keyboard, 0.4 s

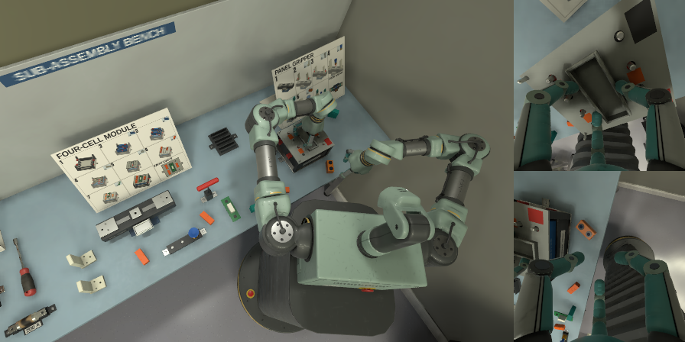R 481 1047 489, -5 98 19, 24 19 -95, 52, tips 0 -34 147, 29 17 146, -29 17 146. L 327 1095 653, -3 100 -2, 86 4 52, 61, tips 0 35 147, 33 -24 146, -33 -24 146. Base. Camera 1218, 9 91 40, 99 -10 0

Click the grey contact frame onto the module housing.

R> x1 L> x16 thumb 0 18 10 index -7 3 0 middle 7 2 1
